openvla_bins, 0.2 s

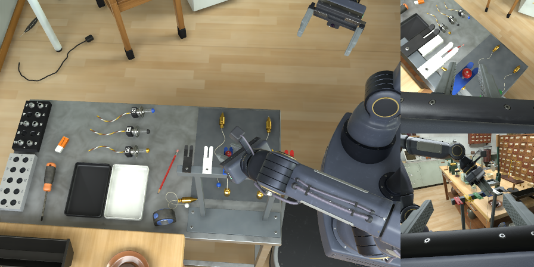R 299 -224 1023, -47 82 -32, -88 -42 20, 110. L 69 47 1047, -38 -14 91, 79 -56 24, 34. Camera 1370, -5 -46 -89

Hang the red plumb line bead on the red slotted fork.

128 128 128 128 128 128 255 128 128 128 128 128 128 0
